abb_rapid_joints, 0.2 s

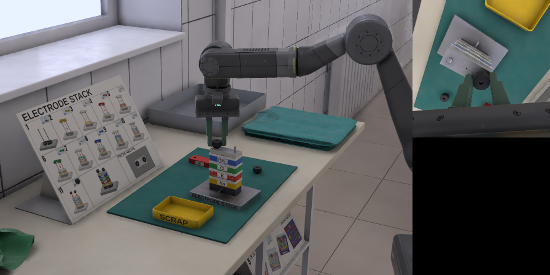R joints 3 40 54 0 86 -106, 649 -93 159, 0 0 -100, 97 23 0, 25. Torso joints 374. Camera 446 1399 739, 14 -92 -35, -99 -15 0
MoveAbsJ [2.8,39.6,54.3,0.1,86.1,-105.9], vmax, fine, tool0;
g_MoveTo 25.5;
Set_torso [374.3];

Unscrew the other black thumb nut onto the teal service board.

MoveAbsJ [2.8,39.6,54.2,0.0,86.2,-133.4], vmax, fine, tool0;
g_MoveTo 17.7;
